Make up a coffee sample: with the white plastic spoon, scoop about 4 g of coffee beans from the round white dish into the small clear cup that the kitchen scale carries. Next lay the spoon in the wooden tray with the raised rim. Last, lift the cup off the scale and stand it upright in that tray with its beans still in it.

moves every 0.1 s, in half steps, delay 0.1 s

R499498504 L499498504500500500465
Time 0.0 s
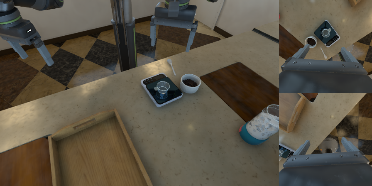C550 R408577353500600500406500535110e405547423 L525573361500600500406500535110e570541415

L499502507
L503508513501496498460
L508522522504492498460
L513534531507490498460
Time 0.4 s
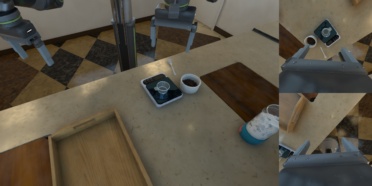C550 R408577353500600500406500535110e405547423 L526576364501600502405500532102e570542417

L517544540510486498460
L517552545510484498460
L518558551511482496460
L518562554513480497469
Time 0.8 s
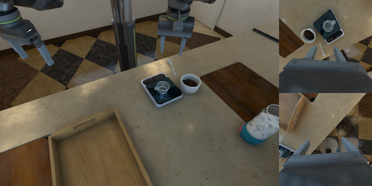C550 R408577354500600500406500535110e405547423 L530588373502599510402500521045e572546425

L521564556513480497500
L524568559514480499500
L522568559514480499500
L521566556514480499500
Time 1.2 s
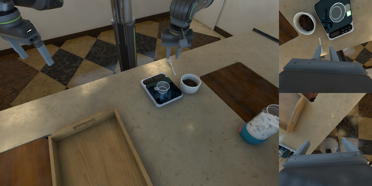C550 R408577354500600500406500535110e405547423 L535603385501598521400500505028e572551437

L519562552513480500500
L516556550511482499500
L514552545510484500500
L514546540510486500500
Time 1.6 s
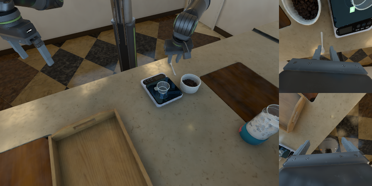C550 R408577354500600500406500535110e405547423 L539616396497595530400500491028e571555446

L510534532507488501500
L507522524504492501500
L503510513
L501502506
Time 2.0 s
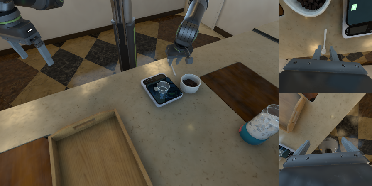C550 R408577354500600500406500535110e405547423 L541622400495594534401500485028e570557449

hold
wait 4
L499496504
hold
L497498503
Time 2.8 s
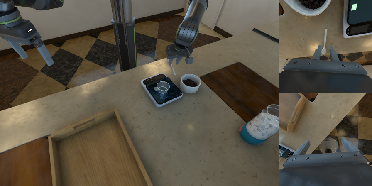C550 R408577354500600500406500535110e405547423 L541622401495594534401500485028e570556449

hold
hold
L499502502
L500508503
L502518501
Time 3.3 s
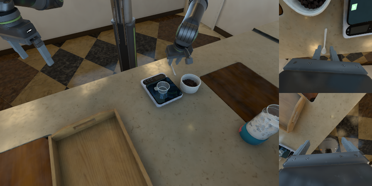C550 R408577353500600500406500535110e405547423 L541623401495594534401500485028e569557450

L503526500
L501528498
L501526498
L500522500
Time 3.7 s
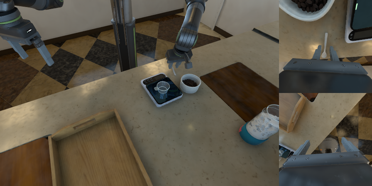C550 R408577353500600500406500535110e405547423 L542629400495594534401500485028e566561450

L499516502
L499512502
L497508503
L500508503500500500472
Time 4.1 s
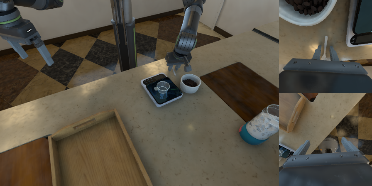C550 R408577354500600500406500535110e405547423 L542632400495594534401500485028e564562450

hold
hold
hold
hold
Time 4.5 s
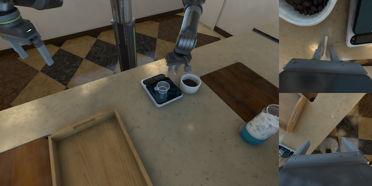C550 R408577354500600500406500535110e405546423 L542632400495594534401500485016e565562449

L495508503
L496508505
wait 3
L496502505
L496492505
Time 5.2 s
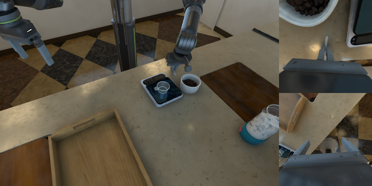C550 R408577354500600500406500535110e405547423 L542632400495594534401500485006e564562449

L499474502
L501456498501498498500
L509448489500492497500
L515448479498486496500
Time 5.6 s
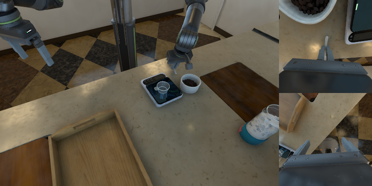C550 R408577353500600500406500535110e405547423 L542625399495594534401501483006e569557448

L524450465497480495500
L528454453494474495500
L534456445492470494500
L538458441494466492500
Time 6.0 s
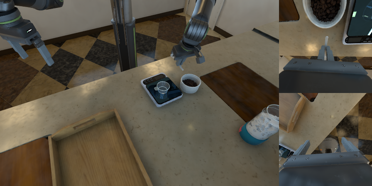C550 R408577353500600500406500535110e405547423 L548615390493595530406504467006e576547440

L542464436491464492500
L544470433491462492500
L546482434489460494500
L548492436488460493500
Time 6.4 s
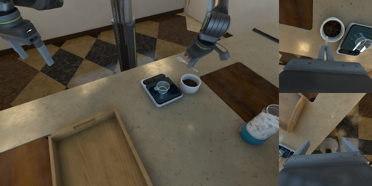C550 R408577354500600500406500535110e405547423 L558608375491597522419506441006e578540432

L548500438488462493500
L545506441488464495500
L541510450490468497500
L533512460491474495500
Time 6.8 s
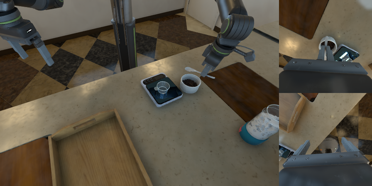C550 R408577353500600500406500535110e405547423 L568609360490599511440503420006e576539426

L522508474493482496500
L513504487496488499500
L505500497
L502498501
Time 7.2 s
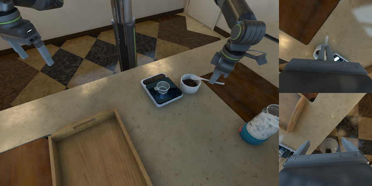C550 R408577353500600500406500535110e405547423 L573611355490599506451501413006e575540423

hold
hold
L497494503497500495500
L497490503493500489500
L498486506490500481500
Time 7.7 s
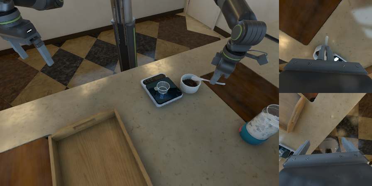C550 R408577353500600500406500535110e405547423 L573610354493600505451500413006e576540425

L494482508485500475500
L491480508482500472500
L491480508482500472500
L491482508481498469500
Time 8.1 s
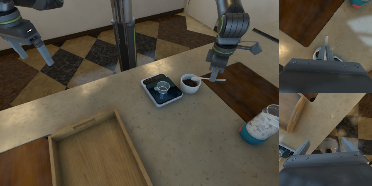C550 R408577354500600500406500535110e405547423 L572607355512599493451500413006e579539431

L490484510483498470500
L488494508485500475500
L491506508488500480500
L493522505492500488500
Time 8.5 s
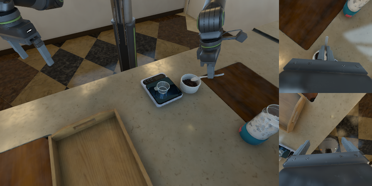C550 R408577354500600500406500535110e405547423 L570605357532593481451499413007e577544436

L496536505497500495500
L496538505
L493534505
L492526506502500504500
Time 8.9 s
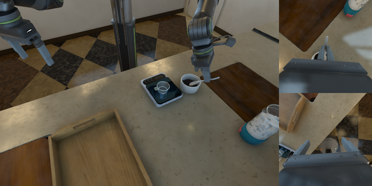C550 R408577353500600500406500535110e405547423 L569613357536591479451499413007e572552438

L491520508504500508500
L490516510507500511500
L488514508509500515500
L487512510510500516500
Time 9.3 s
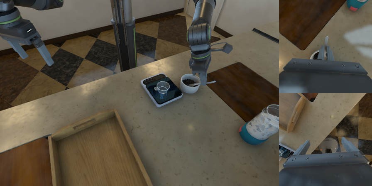C550 R408577354500600500406500535110e405547423 L567618358530594482451499413007e571553437

L486510511509500515500
L488504508509500518500
L493500505510500519500
L500498503514500521500
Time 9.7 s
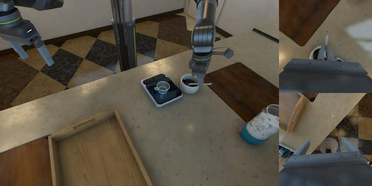C550 R408577353500600500406500535110e405547423 L565620360517598490451499413007e572551435

L504500501514500524500
L506498499514500524500
L504498498514500524500
L507498498514500524500
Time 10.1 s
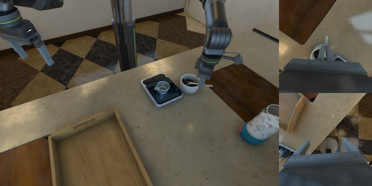C550 R408577353500600500406500535110e405547423 L566620359499600500451500413007e572547430

L508498496514500524500
L508500496514500524500
L510500498514500524500
L508498499514500524500
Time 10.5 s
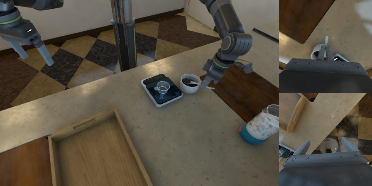C550 R408577353500600500406500535110e405547423 L568621358480597511451500413007e569546421

L507496498515500523500
L506496499512500520500
L502494501510500519500
L496492502508502512500
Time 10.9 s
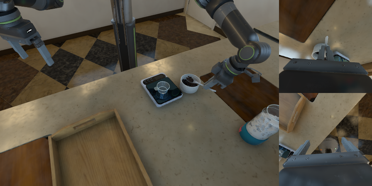C550 R408577353500600500406500535110e405547423 L570621357463591521451500413007e562544407

L487488500503502505500
L478484498500502500500
L470480496498504496500
L458474491497504495500
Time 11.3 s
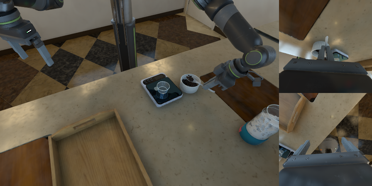C550 R408577353500600500406500535110e405547423 L567618355460589524450501414007e561545407

L448472488497506495500
L437476482497508495500
L431480477495508493500
L431486477494508492500
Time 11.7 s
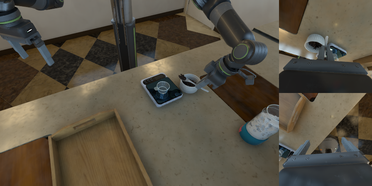C550 R408577354500600500406500535110e405547423 L555614351466591523445501416007e561547409

L436494481495508493500
L446498484494506495500
L456500487495504496500
L471502494497504497500
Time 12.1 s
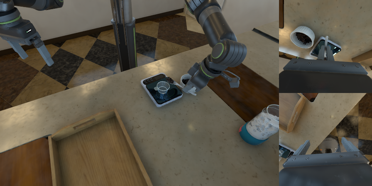C550 R408577353500600500406500535110e405547423 L542613346472594521441500419007e555551408

L481500498
L490498500
hold
hold
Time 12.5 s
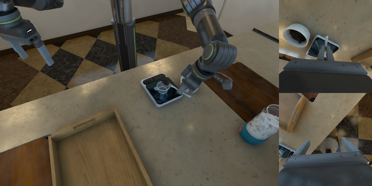C550 R408577353500600500406500535110e405547423 L539613345473594521440500420007e554552407

hold
hold
hold
L499496504
hold
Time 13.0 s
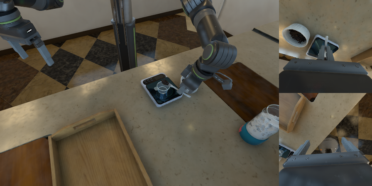C550 R408577353500600500406500535110e405547423 L538613345473594521440500420007e554552407

hold
hold
L499496504497500495500
L499494504492500488500
L500490503487500481500
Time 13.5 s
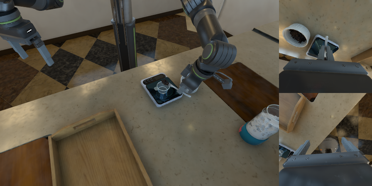C550 R408577353500600500406500535110e405547423 L538613345475595519440500420007e555553409

L503486503482500478500
L502486504479502475500
L499486504479502472500
L496484505479500472500
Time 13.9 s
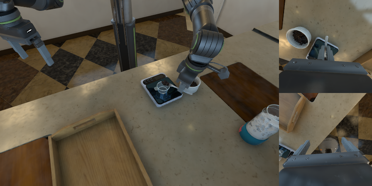C550 R408577354500600500406500535110e405547423 L539611345493600505439500421007e557555415

L495482506479500472500
L494482508479500472500
L491484508477500471500
L490484510477500471500
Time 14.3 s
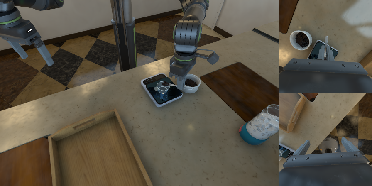C550 R408577353500600500406500535110e405547423 L538607346515598489439500421007e555561422

L488482511477500474500
L488482511477500474500
L488484511479500472500
L487486513477500471500
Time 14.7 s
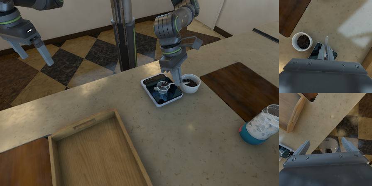C550 R408577354500600500406500535110e405547423 L536604348534590472439499421007e548569429

L484486513477500471500
L484486513477500471500
L485486516477498471500
L485486516477498471500
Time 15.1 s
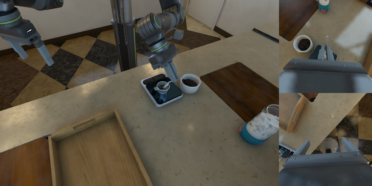C550 R408577353500600500406500535110e405547423 L533601350552575458438499421007e533579439

L483488514479500472500
L486490514480500474500
L487492513482500478500
L492494509490500487500
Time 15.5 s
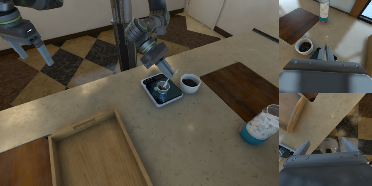C550 R408577354500600500406500535110e405547423 L529599353565556449439499421007e520584449

L497494503497500497500
L505492497505500509500
L512490492515500520500
L516488490521500525500
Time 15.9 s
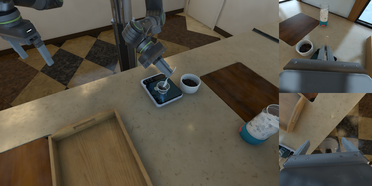C550 R408577354500600500406500535110e405547423 L529598353564557449439498421007e524582445

L518488491523500526500
L525490497520500526500
L536492506518498525500
L551496516518494522500
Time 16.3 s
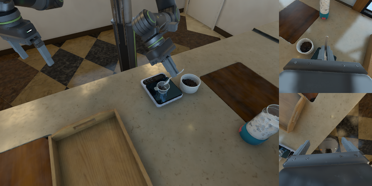C550 R408577353500600500406500535110e405547423 L535596351551576459439498421007e543574435

L562500525516492521500
L571506530516492521500
L578512531515492523500
L576520531515492523500
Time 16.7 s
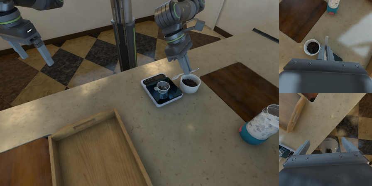C550 R408577354500600500406500535110e405547423 L550597356540587472444499417007e568555434

L570524529515492523500
L562524525512492520500
L553524523509494518500
L539520519507496514500
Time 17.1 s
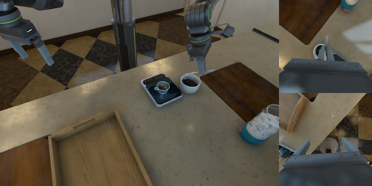C550 R408577354500600500406500535110e405547423 L565603361527595484449500414007e580539437

L525512513504498508500
L512504507502500504500
L503500505
hold
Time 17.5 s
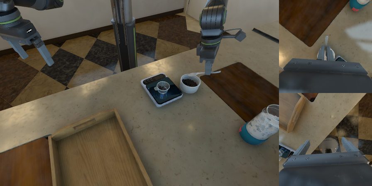C550 R408577354500600500406500535110e405547423 L570606363521597487450499413007e582536438

hold
L497504503500500497500
L497512503
L497524503
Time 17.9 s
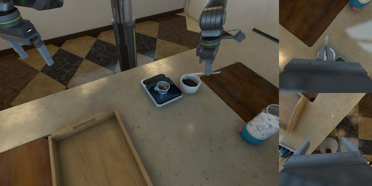C550 R408577353500600500406500535110e405547423 L570608363523597487450500413007e581539438

L497534503
L497538503500500497500
L496536505
L492528506
